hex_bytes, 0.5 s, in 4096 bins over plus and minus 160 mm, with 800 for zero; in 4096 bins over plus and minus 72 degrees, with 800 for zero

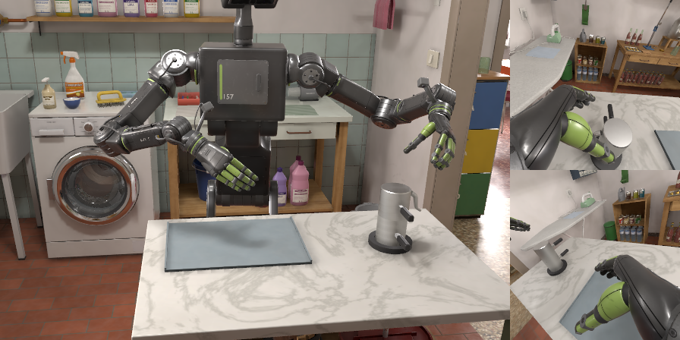R -20 490 1336, 72 62 31, 39 0 -92, 96, tips 15 -9 124, 21 103 125, 4 103 125, -13 103 121, -28 102 104. L 458 427 1322, -63 72 -30, -40 3 92, 96, tips 15 9 124, 21 -103 125, 4 -103 126, -13 -104 122, -27 -101 104. Base. Camera 683, 1 34 94, 100 -2 0

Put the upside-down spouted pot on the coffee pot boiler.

done
